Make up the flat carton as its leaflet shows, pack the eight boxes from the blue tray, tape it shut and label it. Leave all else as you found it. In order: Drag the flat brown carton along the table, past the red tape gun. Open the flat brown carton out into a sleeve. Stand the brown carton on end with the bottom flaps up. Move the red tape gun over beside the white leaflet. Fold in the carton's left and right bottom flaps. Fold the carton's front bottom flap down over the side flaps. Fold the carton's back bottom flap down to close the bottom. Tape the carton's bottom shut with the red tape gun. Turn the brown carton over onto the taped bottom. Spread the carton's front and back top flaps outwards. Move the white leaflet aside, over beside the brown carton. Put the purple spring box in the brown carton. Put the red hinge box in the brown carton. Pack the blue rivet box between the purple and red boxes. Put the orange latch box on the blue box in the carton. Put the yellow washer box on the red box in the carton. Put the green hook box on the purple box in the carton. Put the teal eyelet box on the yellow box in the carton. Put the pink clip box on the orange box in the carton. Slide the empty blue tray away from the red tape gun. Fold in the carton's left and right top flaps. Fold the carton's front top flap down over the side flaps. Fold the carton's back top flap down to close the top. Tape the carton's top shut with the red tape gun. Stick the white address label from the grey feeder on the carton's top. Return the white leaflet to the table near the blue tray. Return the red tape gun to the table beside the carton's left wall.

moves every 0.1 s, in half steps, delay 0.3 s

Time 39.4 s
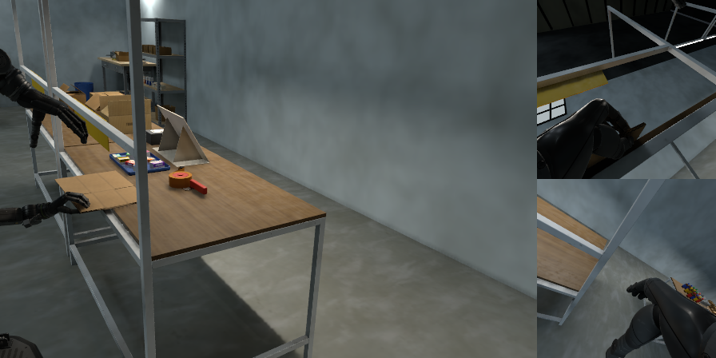C519 R368568518508600504594491532096t515488623i521606624m504606625r487607622l472604602e315566449 L325672647595530503470595500003t513461624i516443625m503442624r487443622l473445609e208668609

hold
Lm500506498r501503499
hold
hold
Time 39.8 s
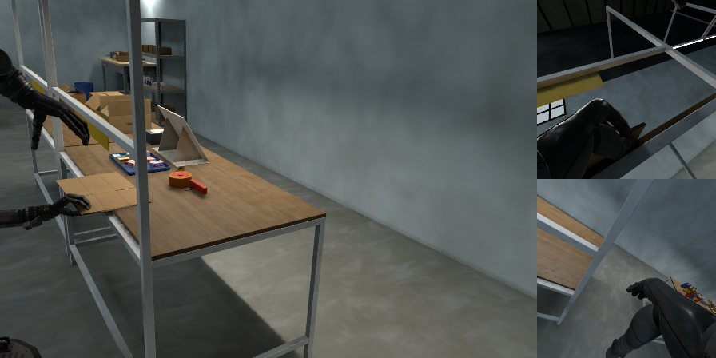C519 R369568515508600503594491532096t515488623i521606624m504606625r487607622l472604602e317566446 L327672644595530503470595500003t513461624i516443625m503442624r487443622l473445609e210668606

hold
hold
hold
L500500503500500500500 B501498500
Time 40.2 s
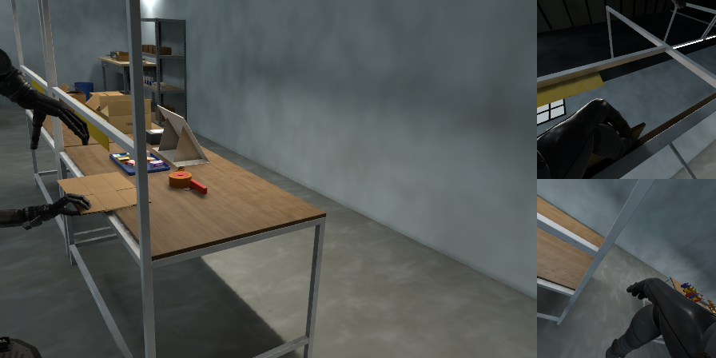C519 R369568515508600503594491532096t515488623i521606624m504606625r487607622l472604602e316566446 L326672644595530503470595500003t513461624i516443625m503442624r487443622l473445609e210668606

B503492500
B507482500
B511472500
Lt506470485r500503499 B514463501
B517455501
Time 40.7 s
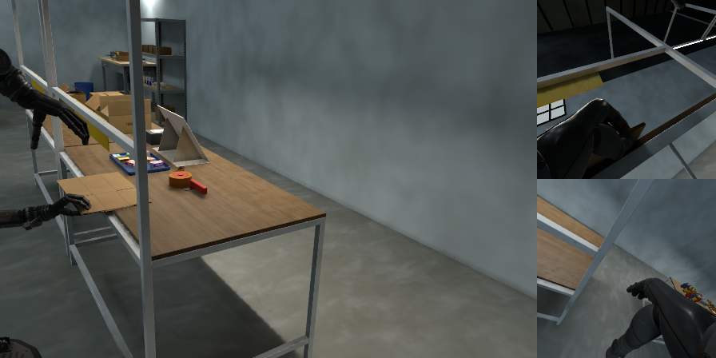C519 R370568515509600503594491532096t515488623i521606624m504606625r487607622l472604602e317566445 L327672644595530503470596500003t513461624i516443625m503442624r487443622l473445609e211668604

B519449501
B521443500
B523440501
B524438501
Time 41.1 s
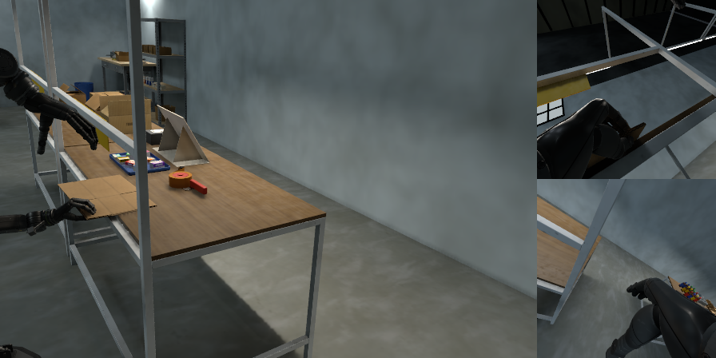C519 R380568502508600503594491532096t515488623i521606624m504606625r487607622l472604602e328566433 L337672631595530503470595500003t513461624i516443625m503442624r487443621l473445609e221668592

B523439501
B522440500
B521444501
B520449501
